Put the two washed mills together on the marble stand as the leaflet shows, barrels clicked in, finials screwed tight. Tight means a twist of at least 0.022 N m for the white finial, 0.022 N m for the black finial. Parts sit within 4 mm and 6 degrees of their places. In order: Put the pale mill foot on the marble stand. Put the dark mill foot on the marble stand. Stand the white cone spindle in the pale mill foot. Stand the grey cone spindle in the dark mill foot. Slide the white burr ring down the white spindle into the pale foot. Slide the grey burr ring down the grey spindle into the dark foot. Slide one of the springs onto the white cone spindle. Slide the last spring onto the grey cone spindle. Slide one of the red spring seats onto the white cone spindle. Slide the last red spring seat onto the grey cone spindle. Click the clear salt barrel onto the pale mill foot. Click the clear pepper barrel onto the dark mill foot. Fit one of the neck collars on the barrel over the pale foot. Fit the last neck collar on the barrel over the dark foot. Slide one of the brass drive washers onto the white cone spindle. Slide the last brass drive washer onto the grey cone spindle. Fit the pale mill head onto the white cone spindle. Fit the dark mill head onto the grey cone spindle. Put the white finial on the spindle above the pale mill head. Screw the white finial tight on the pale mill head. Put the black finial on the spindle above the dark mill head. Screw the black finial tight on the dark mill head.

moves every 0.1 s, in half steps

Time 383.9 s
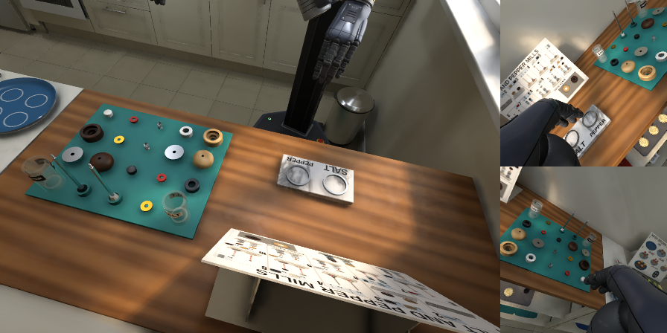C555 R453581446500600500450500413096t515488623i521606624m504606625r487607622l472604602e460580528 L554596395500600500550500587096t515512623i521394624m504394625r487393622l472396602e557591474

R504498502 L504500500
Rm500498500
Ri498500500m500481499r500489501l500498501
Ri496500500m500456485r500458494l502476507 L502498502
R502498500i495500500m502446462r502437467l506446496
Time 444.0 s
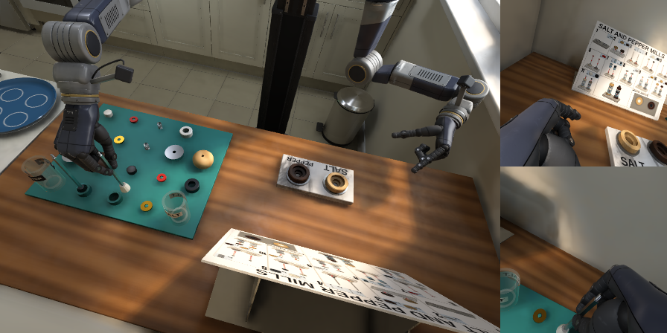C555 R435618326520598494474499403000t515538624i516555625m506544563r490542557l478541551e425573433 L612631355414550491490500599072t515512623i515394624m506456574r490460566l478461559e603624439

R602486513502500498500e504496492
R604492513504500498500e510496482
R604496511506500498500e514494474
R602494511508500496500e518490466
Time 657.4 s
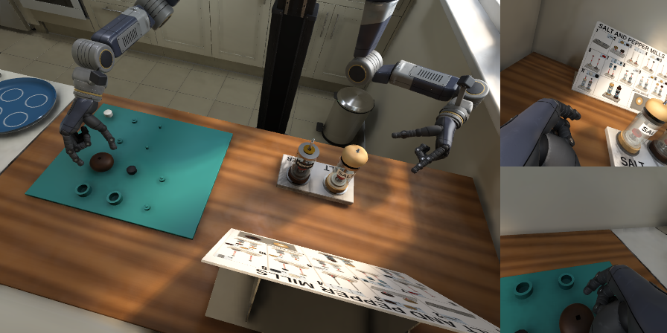C555 R408641352531588464424500435046t515505624i515589625m506544574r490541566l478539559e432601464 L612631355414550491490500599072t515512623i515394624m506456574r490460566l478461559e603624439

R502528500
R502532500e504502496
R500528500
R500516502
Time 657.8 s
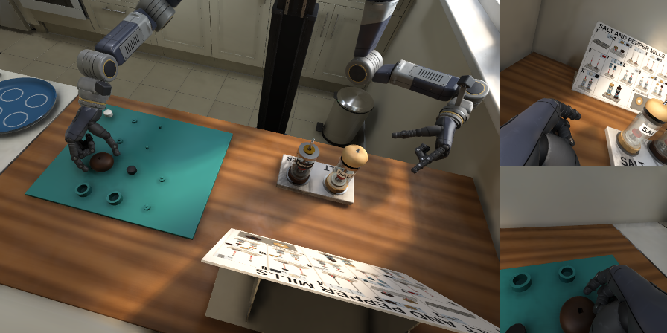C555 R408648351531588464424500435046t515505624i515589625m506544574r490541566l478539559e433602464 L612631355414550491490500599072t515512623i515394624m506456574r490460566l478461559e603624439

hold
hold
Rt500504500i500496500
Rt500511500i500488500
Rt500511500i500488500
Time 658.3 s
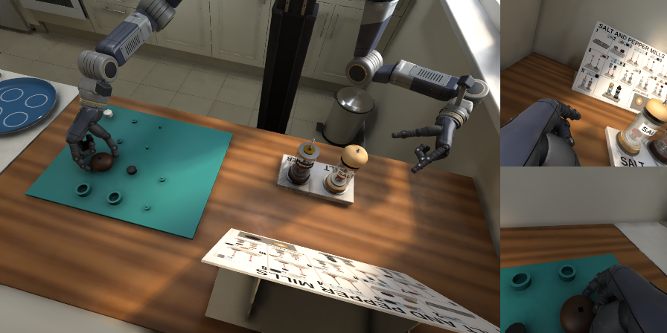C555 R408648351531588464424500435036t515511625i515581626m506544574r490541566l478539559e433603464 L612631355414550491490500599072t515512623i515394624m506456574r490460566l478461559e603624439

Rt500501500i500499500
Rt501504500i501496500m500500499r500500499l501500499
Rt501510499i501490499m500500497r500500497l501500497
Rt500513499i501487499
Rt500512499m500500497r500500497l501500497
Rt501516498i502484498m500500497r500500497
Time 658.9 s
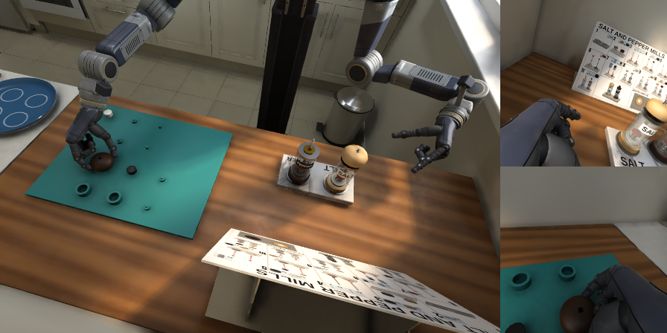C555 R408648351531588464424500435034t515513625i515580626m506544571r490540563l479540557e433603464 L612631355414550491490500599072t515512623i515394624m506456574r490460566l478461559e603624439

Rm500500497l500500498
Ri501485498m500500497r500500497l500500498
R502496502
R504478502m500500497r500501497l500501498
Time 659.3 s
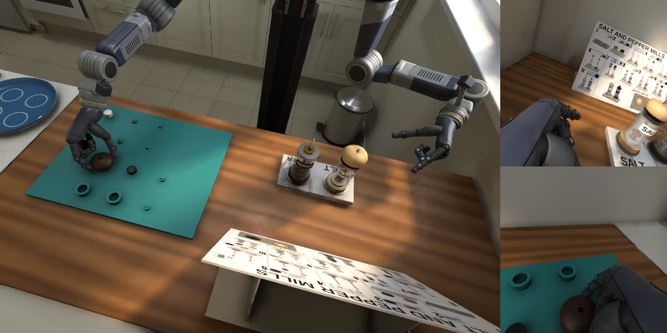C555 R409648351531588464424500435033t515513624i515580626m506544567r491540559l479540554e433603464 L612631355414550491490500599072t515512623i515394624m506456574r490460566l478461559e603624439

R512458502
R532440502m500500497l500501498
R556434502m500501498r499501499
R578442503e502504502
